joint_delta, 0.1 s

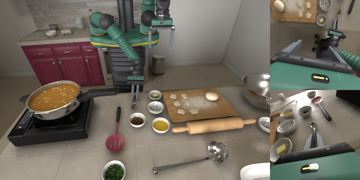R joints -26 77 30 94 -132 66 -33, 549 125 17, 82 -1 -57, -2 -100 0, 16. L joints 13 4 0 117 0 59 -14, 394 279 301, 0 0 -100, 0 -100 0, 110. Torso joints 795. Base. Camera 1267 225 626, -79 -11 -60, -9 99 -5

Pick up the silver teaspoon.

R500500500500501499499484 L500501500499500500500500
